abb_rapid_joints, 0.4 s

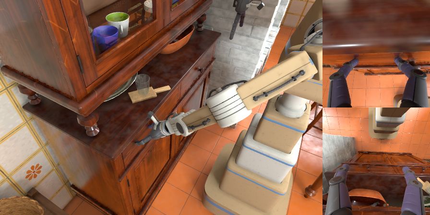R joints 125 10 -110 106 -68 30 96, 345 -112 383, 0 0 -100, 0 100 0, 126, tips 0 -74 146, 0 74 147. L joints 63 52 -120 73 7 -20 -165, 516 446 88, 71 1 -71, 0 -100 0, 88, tips 0 53 146, 0 -52 147. Torso joints 612. Camera 123 956 885, 37 -61 -70, -86 -51 0
T_ROB_R: MoveAbsJ [125.4,10.1,-109.6,106.2,-67.7,29.6,95.9], vmax, fine, tool0;
T_ROB_R: g_MoveTo 126.1;
T_ROB_R: Set_thumb [0.0,-74.4,146.1];
T_ROB_R: Set_index [0.0,73.6,146.7];
T_ROB_L: MoveAbsJ [62.7,52.3,-119.7,73.4,7.0,-19.6,-164.6], vmax, fine, tool0;
T_ROB_L: g_MoveTo 87.9;
T_ROB_L: Set_thumb [0.0,52.9,146.3];
T_ROB_L: Set_index [0.0,-51.7,147.1];
Set_torso [611.9];

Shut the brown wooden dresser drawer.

T_ROB_R: MoveAbsJ [125.4,10.0,-109.7,106.1,-67.7,29.6,95.8], vmax, fine, tool0;
T_ROB_L: MoveAbsJ [62.8,51.5,-119.4,71.9,6.3,-18.7,-164.3], vmax, fine, tool0;
T_ROB_L: g_MoveTo 88.2;
T_ROB_L: Set_thumb [0.0,52.1,146.3];
T_ROB_L: Set_index [0.0,-52.5,146.9];
